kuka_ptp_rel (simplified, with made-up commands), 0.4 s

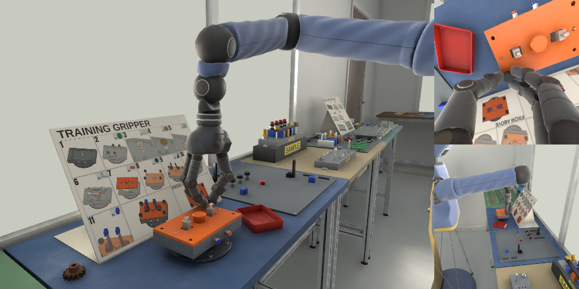R joints 104 13 -102 113 -75 8 124, 621 103 80, 2 3 -100, 42 91 4, 10, tips 0 -16 176, 15 17 178, -15 15 177. Torso joints 663. Base. Camera 185 647 342, 59 -79 -19, -80 -60 -1

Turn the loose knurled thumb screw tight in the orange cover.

PTP_REL {A1 -1.00, A2 -0.45, A3 1.38, A4 0.00, A5 -2.18, A6 -1.10, A7 31.37}
GRIP(0.0)
